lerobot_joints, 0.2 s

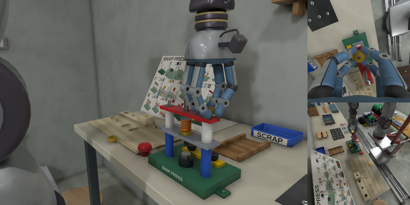R joints 5 4 129 0 47 -169, 665 -34 992, 0 0 -100, -96 29 0, 8, tips 18 -11 147, 18 12 147, -18 12 147, -18 -12 147. Torso joints 374. Camera 325 -316 1104, 57 79 -22, 81 -59 -2
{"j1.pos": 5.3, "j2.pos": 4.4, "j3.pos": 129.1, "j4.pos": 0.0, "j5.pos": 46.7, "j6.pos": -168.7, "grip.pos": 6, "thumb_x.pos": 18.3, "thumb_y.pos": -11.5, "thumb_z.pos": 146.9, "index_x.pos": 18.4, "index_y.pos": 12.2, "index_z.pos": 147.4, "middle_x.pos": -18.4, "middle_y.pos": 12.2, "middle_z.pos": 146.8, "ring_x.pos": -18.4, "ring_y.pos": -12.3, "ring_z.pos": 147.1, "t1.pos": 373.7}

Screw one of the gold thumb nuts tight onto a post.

{"j1.pos": 5.3, "j2.pos": 4.4, "j3.pos": 129.2, "j4.pos": 0.1, "j5.pos": 46.6, "j6.pos": -168.2, "grip.pos": 0, "thumb_x.pos": 18.3, "thumb_y.pos": 2.8, "thumb_z.pos": 139.9, "index_x.pos": 18.4, "index_y.pos": -9.6, "index_z.pos": 136.3, "middle_x.pos": -18.4, "middle_y.pos": -8.1, "middle_z.pos": 136.7, "ring_x.pos": -18.4, "ring_y.pos": 8.4, "ring_z.pos": 136.6, "t1.pos": 373.7}
